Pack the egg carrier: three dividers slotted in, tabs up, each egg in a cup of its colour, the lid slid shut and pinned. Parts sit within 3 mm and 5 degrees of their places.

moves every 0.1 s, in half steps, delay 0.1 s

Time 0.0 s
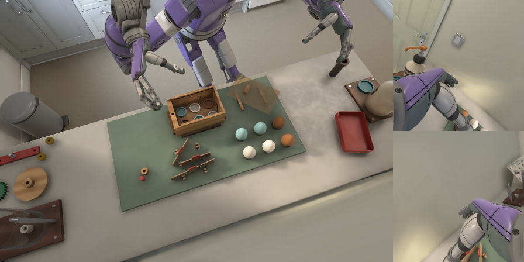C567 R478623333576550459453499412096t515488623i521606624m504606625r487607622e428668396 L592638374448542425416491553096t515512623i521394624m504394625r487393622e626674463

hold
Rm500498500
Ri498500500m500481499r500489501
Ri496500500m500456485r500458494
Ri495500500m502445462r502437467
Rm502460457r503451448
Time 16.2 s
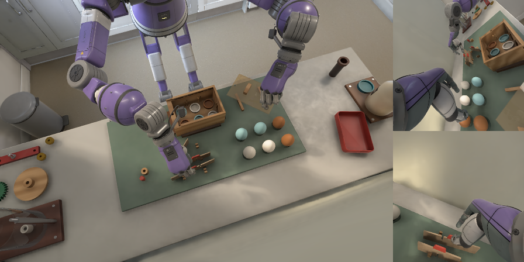C567 R489683295530595500529491405010t515529624i516564625m506544574r490540566e405650361 L555662344523595480567500574030t515484624i515422625m506456574r490460566e575649434

R501524503
R499526502
R500524500
R500518500
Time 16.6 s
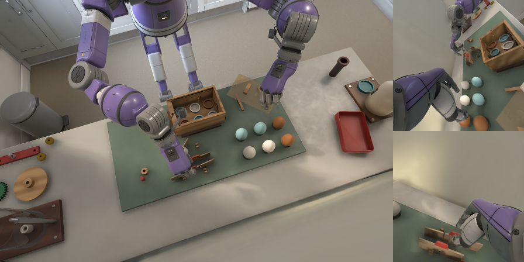C567 R489687296530595500529491405010t515529624i516564625m506544574r490540566e405652361 L555662344523595480567500574030t515484624i515422625m506456574r490460566e575649434

hold
R500504500
hold
Rt500506500i500497500
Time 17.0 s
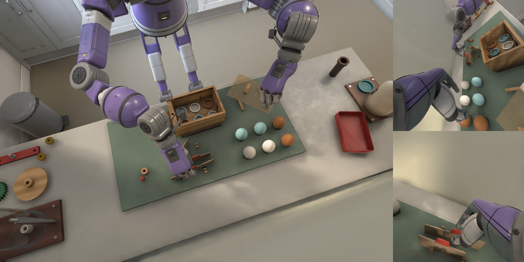C567 R489689296530595500529491405010t515529624i516564625m506544574r490540566e405653362 L555662344523595480567500574030t515484624i515422625m506456574r490460566e575649434

hold
Rt500506500i500496500
Rt500505500i500496500
Rt500505500i500496500
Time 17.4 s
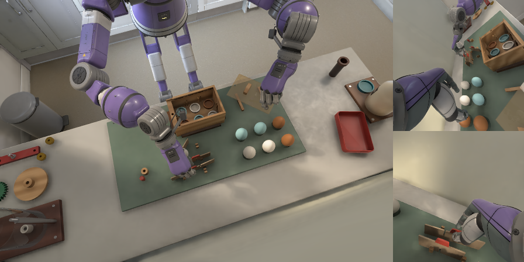C567 R489689296530595500529491405002t515535625i516561625m506544574r490540566e405653362 L555662344523595480567500574030t515484624i515422625m506456574r490460566e575649434

Rt500505500i500496500
Rt500505500i500496500
Rt500504500i500496500
R500492500t500502499i500498500
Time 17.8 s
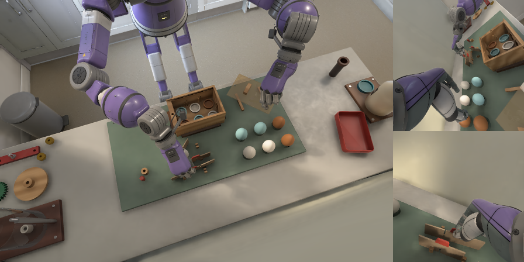C567 R489689296530595500529491405000t515540625i516557626m506544574r490540566e405653362 L555662344523595480567500574030t515484624i515422625m506456574r490460566e575649434

R500478500t501505498i501496498m500500498r500500499
R500460500m500500497r500500497
R500446500t501506498i501495498m500500497
R500428500m500500497r500500497
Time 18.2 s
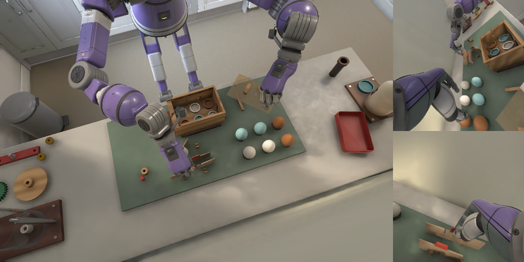C567 R489684296530595500529491405000t515541624i516556625m506544572r490540564e405652361 L555662344523595480567500574030t515484624i515422625m506456574r490460566e575649434

R501414503t500505499m500500497r500501498e499454491
R501414521r500501498
R502432551500498500500
R504458579500496500500
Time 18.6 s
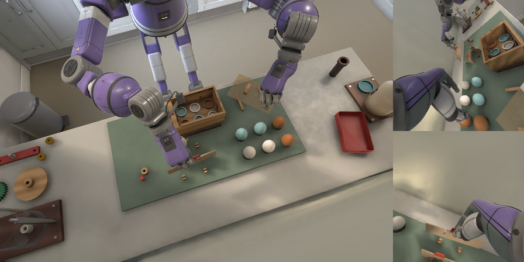C567 R489666299530595500529491405000t515541625i516556625m506544569r490541561e404643359 L555662344523595480567500574030t515484624i515422625m506456574r490460566e575649434

R506478599500494500500
R507494607500494500500
R507500609500494500500e475506507
R505502609502494501500e482504505
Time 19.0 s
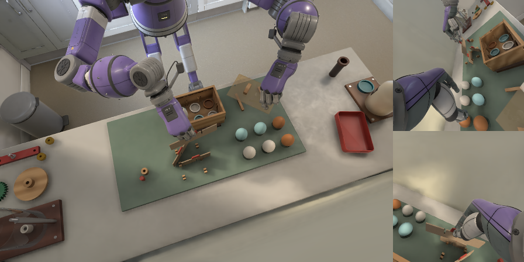C567 R490662320530595500532490406000t515542625i516556625m506544569r490541561e399644360 L555662344523595480567500574030t515484624i515422625m506456574r490460566e575649434

R507502609502494501500e491504503
R506504605502494501500e499506502
R507504603502494501500e506506500
R506514584e509510499
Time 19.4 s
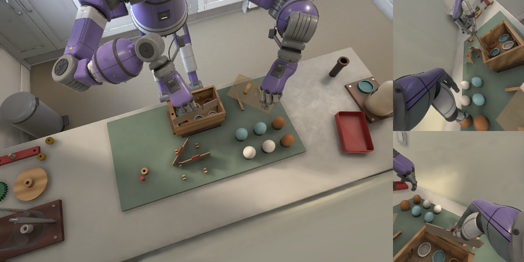C567 R491662343530595501536490407000t515542625i516556625m506544569r490541561e396644361 L555662344523595480567500574030t515484624i515422625m506456574r490460566e575649434

R504524546502498501500
R503524518
R501512504
R499504502
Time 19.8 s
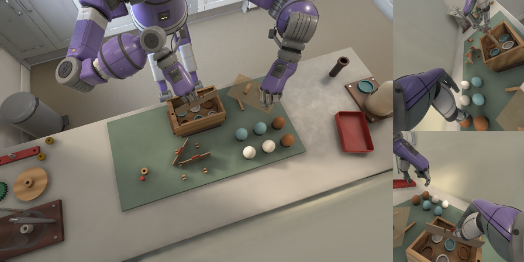C567 R492666352530595502537490408000t515542625i516556625m506544569r490541561e397647361 L555662344523595480567500574030t515484624i515422625m506456574r490460566e575649434

hold
hold
hold
R500502500506498502500
R500508500509496505500
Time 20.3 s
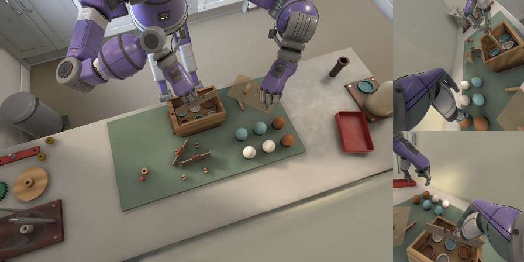C567 R492666352530595503537491408000t515542625i516556625m506544569r490541561e397647361 L555662344523595480567500574030t515484624i515422625m506456574r490460566e575649434

R500520500509496505500
R500532500507500504500
R499530502504510501500
R499518502500520500500
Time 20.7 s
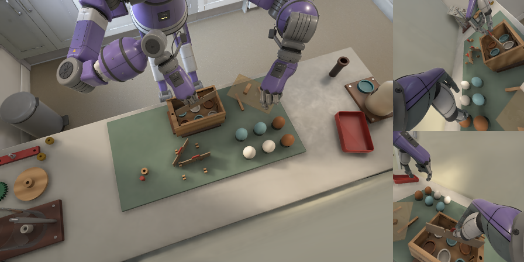C567 R492670352527596509539498408000t515542625i516556625m506544569r490541561e397649362 L555662344523595480567500574030t515484624i515422625m506456574r490460566e575649434

R499512502500526500500
R501510503500526500500
R502516501500516500500
R500522500500506500500
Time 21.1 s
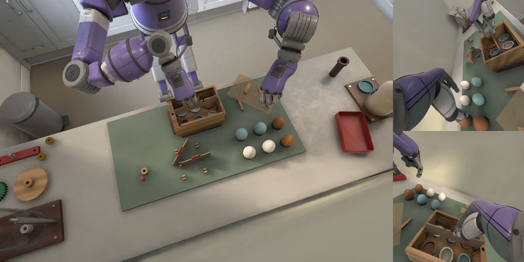C567 R492674353528596505523498403000t515542625i516556625m506544569r490541561e401651362 L555662344523595480567500574030t515484624i515422625m506456574r490460566e575649434

R498524499
R500522500
R500524500e495506503
R500526500e495506503
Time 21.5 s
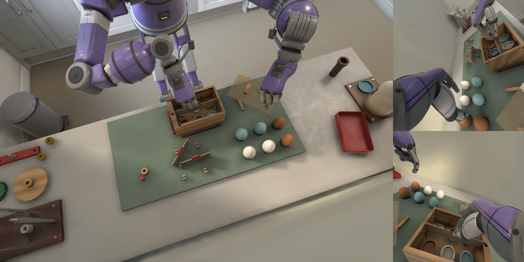C567 R492678353528596504520498402000t515542625i516556625m506544569r490541561e401654362 L555662344523595480567500574030t515484624i515422625m506456574r490460566e575649434

R500528500t501506498i500496499m500500499e496510505
R500530500
R500526500
R500522500
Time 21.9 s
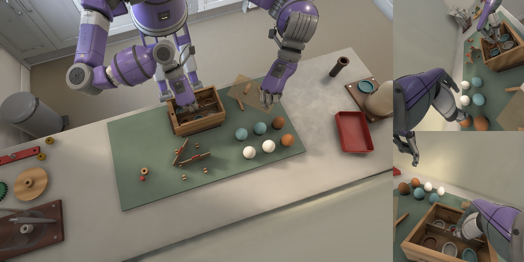C567 R492684353528596504520498402000t515542625i516556626m506544568r490541561e400656363 L555662344523595480567500574030t515484624i515422625m506456574r490460566e575649434

R500512500
R500506500
hold
hold
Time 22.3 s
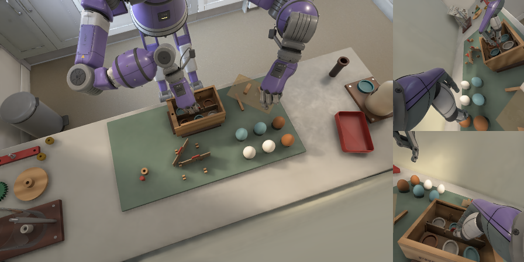C567 R492687353528596504520498402000t515542624i516556626m506544568r490541561e399658364 L555662344523595480567500574030t515484624i515422625m506456574r490460566e575649434

hold
Rt500502499i500498499
Rt499500500i500499500
Rt500499500i500501500
Rt500499500i500502500
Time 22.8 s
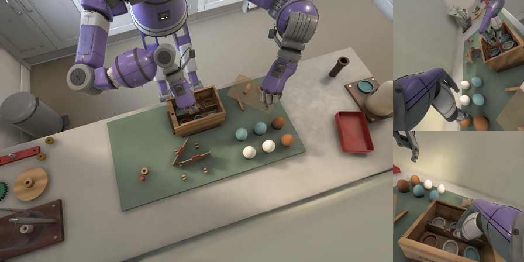C567 R492687353528596504520498402000t515541625i516557626m506544568r490541561e399658364 L555662344523595480567500574030t515484624i515422625m506456574r490460566e575649434

Rt500498500i499503500
Rt500497500i499504500
Rt500491500i499506500m500500502r500500502
Ri499504500r500499503
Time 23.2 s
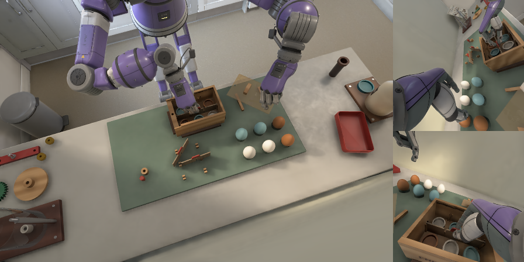C567 R492688353528596504520498402000t515538625i516560626m506544568r490541561e399658364 L555662344523595480567500574030t515484624i515422625m506456574r490460566e575649434

Ri500501500m500500502r500499504
Rm500500502
Rm500500502r500500502
Rm500500502
Rm500500502
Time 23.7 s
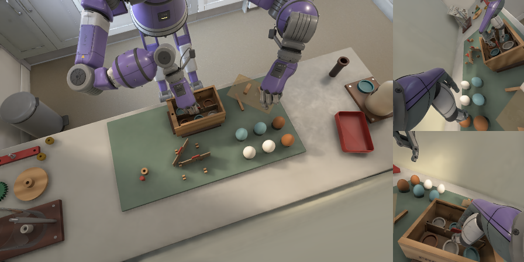C567 R492688353528596504520498402007t515531625i515562626m506544572r490540566e399658364 L555662344523595480567500574030t515484624i515422625m506456574r490460566e575649434

Rm500500502
R501492498
R500482500
R500462500
R500440500
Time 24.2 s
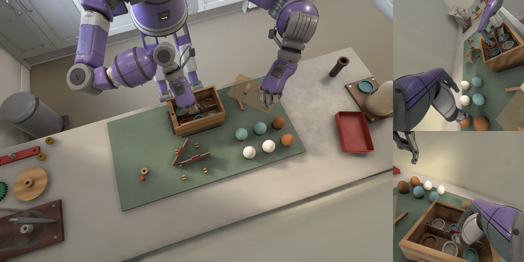C567 R492685353528596504520498402007t515531625i515562626m506544574r490540566e400657364 L555662344523595480567500574030t515484624i515422625m506456574r490460566e575649434

R497436489497494503500
R490448472491484510500e491456489
R487470456486476517500t500498500i499502500e482460492
R484488451484472518500e480470498
